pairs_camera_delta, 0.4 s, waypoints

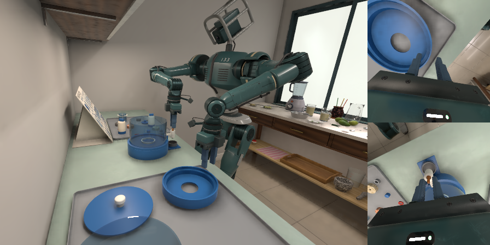R -56 13 936, -6 96 29, 33 29 -90, 19. L 92 147 657, -6 96 28, 74 -15 65, 36. Base. Camera 407, 6 -96 -28

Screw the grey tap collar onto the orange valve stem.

R: position x=-18 y=-45 z=+19 rotation rx=-0.3 ry=+3.2 rz=+0.9 grip=+29 | L: position x=+0 y=+0 z=+0 | base forward=+0 left=+0 turn_left=+0.0
